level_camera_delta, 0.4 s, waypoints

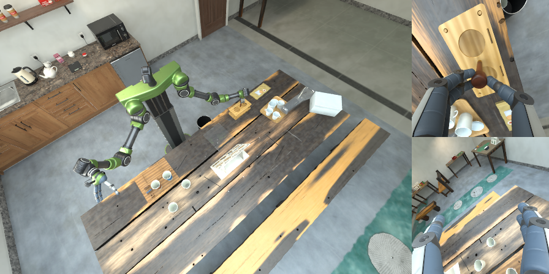R -646 1026 155, 38 51 -77, -91 37 -20, 126, tips 0 -75 146, 12 74 147, -12 74 147. L 321 1644 1320, 1 100 0, -19 0 98, 17, tips 0 17 144, 12 -17 146, -12 -16 146. Base. Camera 1850, -6 89 46, 100 6 0

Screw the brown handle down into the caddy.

R501500500500500500500t500500500i500500500m500500500 L499507499500527501485t500478490i500518493m500520492 B500500500
